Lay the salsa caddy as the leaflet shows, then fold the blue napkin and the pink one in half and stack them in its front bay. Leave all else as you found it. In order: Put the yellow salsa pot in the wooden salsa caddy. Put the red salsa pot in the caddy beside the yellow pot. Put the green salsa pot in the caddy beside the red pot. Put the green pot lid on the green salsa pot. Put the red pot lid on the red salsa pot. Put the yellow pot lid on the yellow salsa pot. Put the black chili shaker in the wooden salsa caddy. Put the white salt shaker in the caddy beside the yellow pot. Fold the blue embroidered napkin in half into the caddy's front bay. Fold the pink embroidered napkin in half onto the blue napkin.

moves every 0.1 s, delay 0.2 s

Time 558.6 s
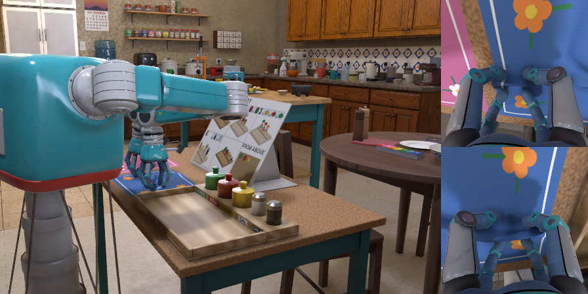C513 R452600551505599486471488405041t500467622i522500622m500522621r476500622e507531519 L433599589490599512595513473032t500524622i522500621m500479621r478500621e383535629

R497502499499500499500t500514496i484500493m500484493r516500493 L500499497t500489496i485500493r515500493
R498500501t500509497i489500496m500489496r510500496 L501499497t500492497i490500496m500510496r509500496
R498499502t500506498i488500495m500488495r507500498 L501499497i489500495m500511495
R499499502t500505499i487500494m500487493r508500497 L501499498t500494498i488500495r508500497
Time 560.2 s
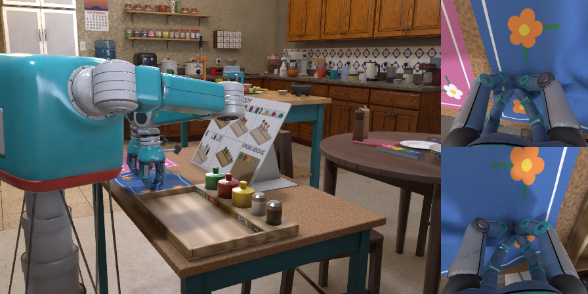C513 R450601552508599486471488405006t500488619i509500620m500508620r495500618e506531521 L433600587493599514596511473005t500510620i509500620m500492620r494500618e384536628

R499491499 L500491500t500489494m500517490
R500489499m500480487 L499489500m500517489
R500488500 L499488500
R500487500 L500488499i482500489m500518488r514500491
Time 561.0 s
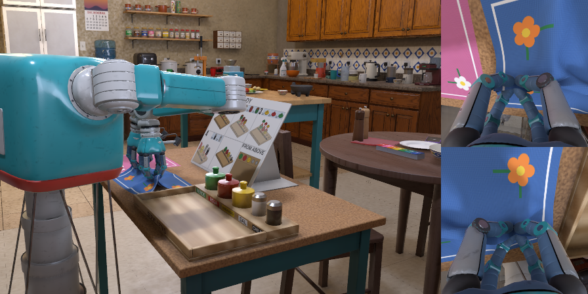C513 R450594552508599486471489405006t500488619i509500621m500508621r495500618e506527521 L433592587493599514596511473005t500510621i509500620m500492620r494500619e384532629

hold
R499494500 L500494500
R499489500t500512493i475500482m500475482r519500486 L500489500t500485490i477500484m500523483r519500486
R500483500t500513492i474500481m500474481r520500485 L500483499t500484489i476500483m500524482r520500485
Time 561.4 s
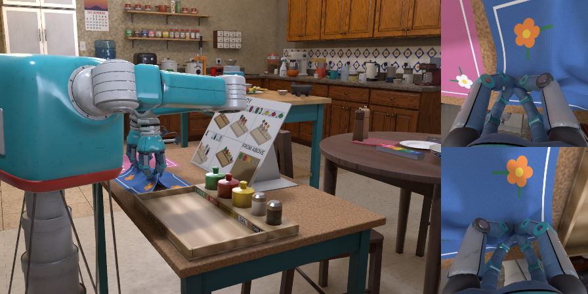C513 R450593552508599486471488405006t500488620i509500621m500508621r495500618e506526521 L433591587493599514596511473005t500510621i509500620m500492620r494500619e384531629

R500479499500499500500m500474480r521500485 L499479499i476500482
R502474501500495500500t500514492 L497474498500496500500
R504470503500491500500 L494470497500491501500
R506469505500488499500i474500480r521500484 L492469496500487501500e500480502
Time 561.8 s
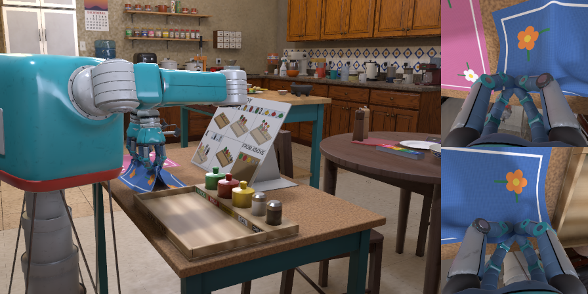C513 R451584553508599486474488404006t500488620i508500621m500508621r495500619e507521521 L432583587493599514596511475004t500509620i509500620m500492620r494500619e384527629

R507469506500485499500t500514491m500473480 L490469496500485500500e497471503
R507469509500483500500 L489469497500484500500e495471503
R506470511501483500500 L488470497500483500500
R504473514501483500500i473500480 L488473498500483500500
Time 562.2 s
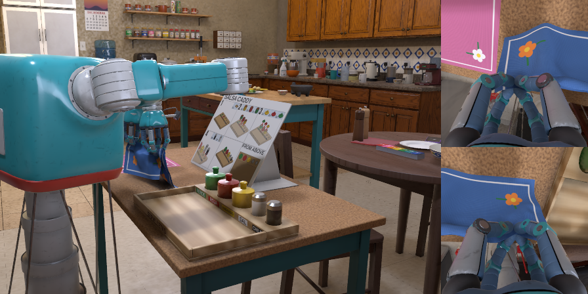C513 R454571556511599488495488401005t500488620i508500621m500507621r495500619e507512520 L429570586490599512599511496004t500509620i509500620m500492620r494500619e383516631

R502475516500484500500 L488475499500484500500
R500481515500486499500m500473479 L488481501500485501500e491477502
R499487513500488499500 L490487501500488501500e492478501
R500493508500493500500 L494493500500493500500
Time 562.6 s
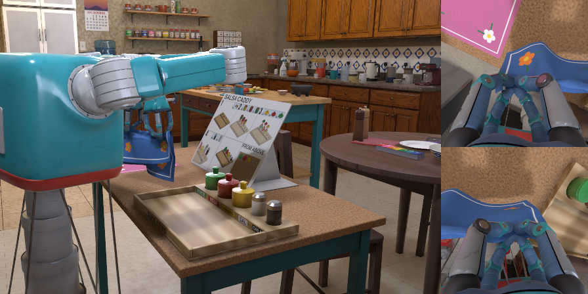C513 R455561562513599491518488402005t500488620i508500621m500507621r495500619e505507522 L423560585487599509597511519003t500509620i509500620m500492620r494500619e379508632

hold
hold
hold
hold
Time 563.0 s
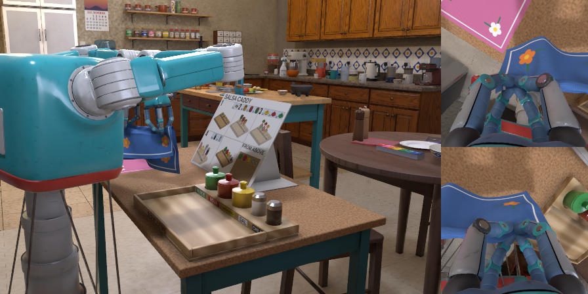C513 R455560565514599491524488404005t500488620i508500621m500507621r495500619e504506523 L422559586486599508596511526003t500509620i509500620m500492620r494500619e378505632

hold
hold
B500500498
B499500493
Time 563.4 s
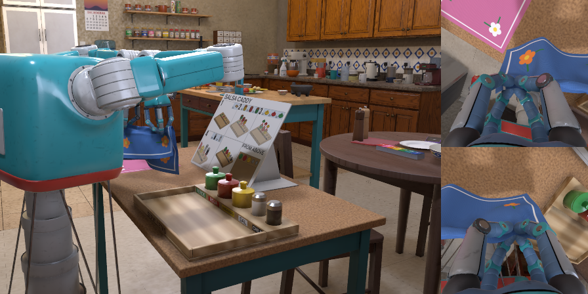C513 R455560564514599491524488404005t500488620i508500621m500507621r495500619e504506523 L422559586486599508596511525003t500509620i509500620m500492620r494500619e378505632

B498500484
L499498499 B498500474
B497499465
B496498457
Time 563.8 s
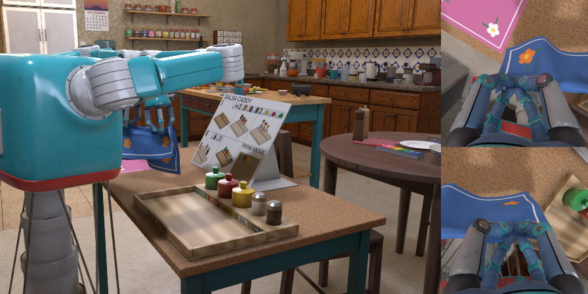C513 R456560562513599491520488403005t500488620i508500621m500507621r495500619e504506518 L424559584487599508597511522003t500509620i509500620m500492620r494500619e382505632

R500499499 L501499499 B495497450
B494495443
B494493436
B493492428
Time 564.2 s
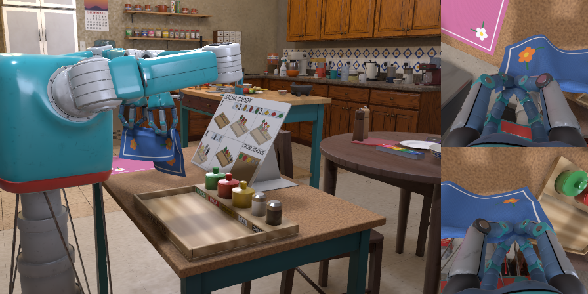C513 R460560551512599489507488401005t500488620i508500621m500507621r495500619e502506502 L432559578488599510599511508003t500509620i509500620m500492620r494500619e396505631

B493490422
R500499499 B492487416
B492485413
L500499500 B491482410
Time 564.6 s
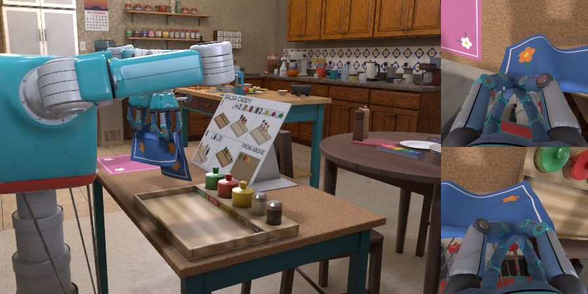C513 R464560535510599487487488402005t500488620i508500621m500507621r495500619e495506478 L442559567490599512599511488004t500509620i509500620m500492620r494500619e418505627

L500499499 B491480408
R500499500 B491477406
B492475403
B493472402
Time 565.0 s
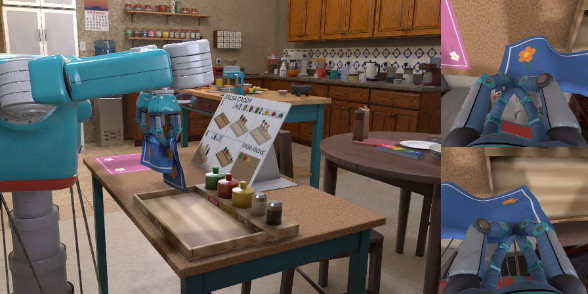C513 R465560517506599485466488407005t500488620i508500621m500507621r495500619e482506455 L449559553493599514594511467004t500509620i509500620m500492620r494500619e440505617

B495470403
R500499499 B497467406
B499465415
B499463431
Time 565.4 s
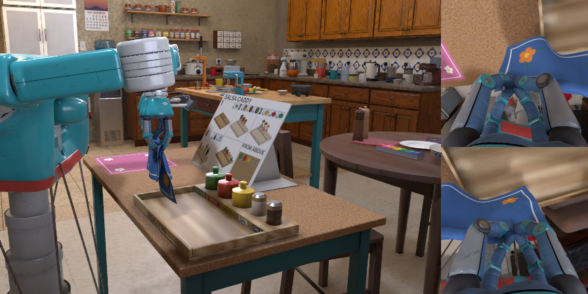C513 R461560498503599484444488418005t500488620i508500621m500507621r495500619e463506433 L455559536497599515583511445004t500509620i509500620m500492620r494500619e461505600

R500499502r521500484 B500460447
B499458452
B500456462
B500455467
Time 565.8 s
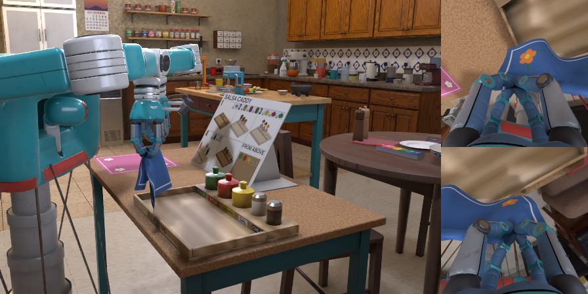C513 R457560485500599484431488429005t500488620i508500621m500507621r495500619e448506421 L458559524499599516572511432004t500509620i509500620m500492620r494500619e475505586

B501453478
R501499500 B501451496
hold
hold
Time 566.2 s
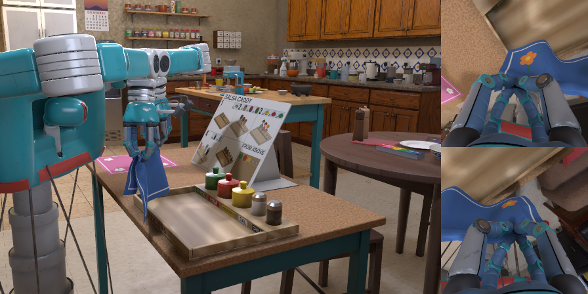C513 R456560479498599484425488434005t500488620i508500621m500507621r495500619e441506416 L460559518500599516567512426004t500509620i509500620m500492620r494500619e481505579

L499498500
hold
R499499501 L499499501
hold
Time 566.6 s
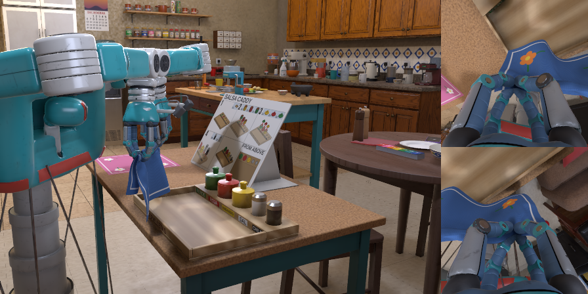C513 R456560479498599484426488434005t500488620i508500621m500507621r495500619e441506417 L460559518501599516567511426004t500509620i509500620m500492620r494500619e481505579

hold
hold
B500500500
hold
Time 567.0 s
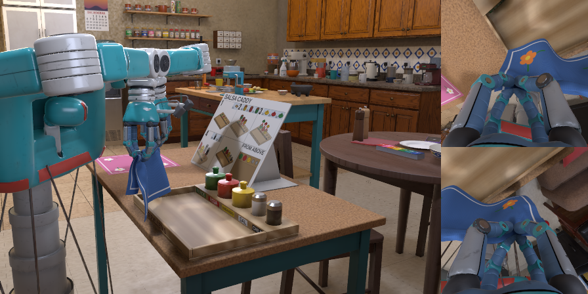C513 R456560479499599484426488434005t500488620i508500621m500507621r495500619e441506417 L459559518501599516567511426004t500509620i509500620m500492620r494500619e481505579

hold
hold
hold
hold
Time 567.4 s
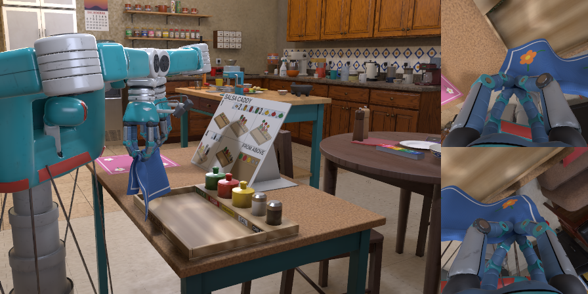C513 R456560480499599484426488434005t500488620i508500621m500507621r495500619e441506417 L459559519501599516567511426004t500509620i509500620m500492620r494500619e481505579

hold
hold
hold
hold
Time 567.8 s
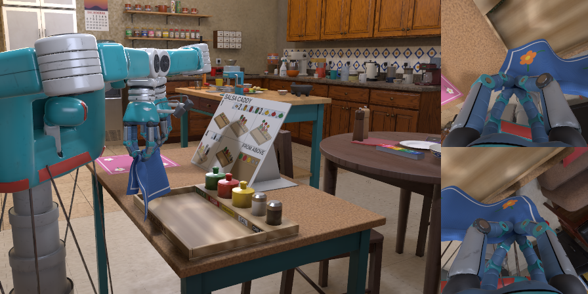C513 R456560480499599484426488434005t500488620i508500621m500507621r495500619e441506417 L459559519501599516567511427004t500509620i509500620m500492620r494500619e481505579

hold
hold
hold
hold
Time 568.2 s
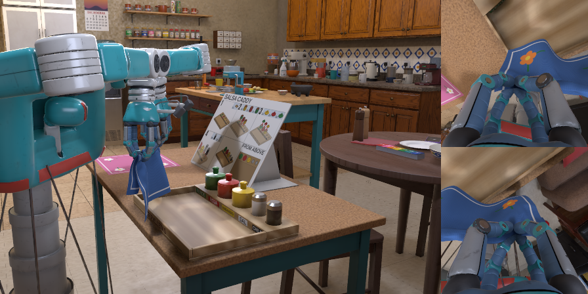C513 R456560480499599484426488434005t500488620i508500621m500507621r495500619e441506417 L459559519501599516567511426004t500509620i509500620m500492620r494500619e481505579

hold
hold
hold
hold
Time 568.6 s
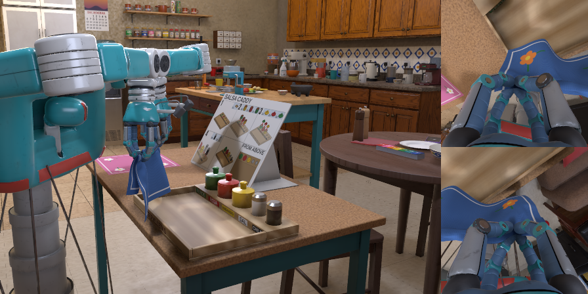C513 R456560480499599484426488434005t500488620i508500621m500507621r495500619e441506417 L459559518501599516567511426004t500509620i509500620m500492620r494500619e481505579

hold
hold
hold
hold
